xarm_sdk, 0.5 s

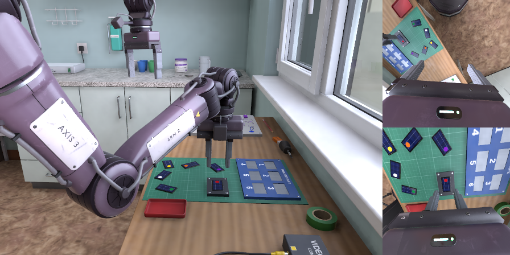R 558 -148 78, 0 0 -100, 70 -71 0, 37. L 540 147 270, -2 -7 -100, -13 99 -7, 110. Camera 40 -611 417, 64 70 -33, 74 -67 0
right.set_servo_cartesian([558.3, -148.5, 77.6, 179.9, -0.2, 44.7])
right.set_gripper_position(283)
left.set_servo_cartesian([540.3, 147.0, 270.4, -176.2, -1.5, -172.6])
left.set_gripper_position(850)

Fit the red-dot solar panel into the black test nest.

right.set_servo_cartesian([558.0, -148.4, 79.7, 179.9, -0.1, 44.7])
left.set_servo_cartesian([540.3, 146.9, 270.3, -176.2, -1.5, -172.6])
